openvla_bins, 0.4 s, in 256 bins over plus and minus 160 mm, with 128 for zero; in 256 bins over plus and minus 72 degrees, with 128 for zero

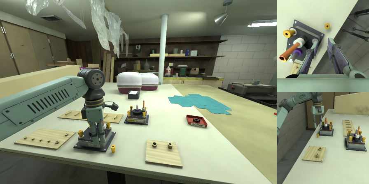R -164 188 391, 0 96 28, 31 27 -91, 29. Base. Camera 377, 0 -96 -28

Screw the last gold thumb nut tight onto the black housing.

164 139 132 128 113 124 62 128 128 128
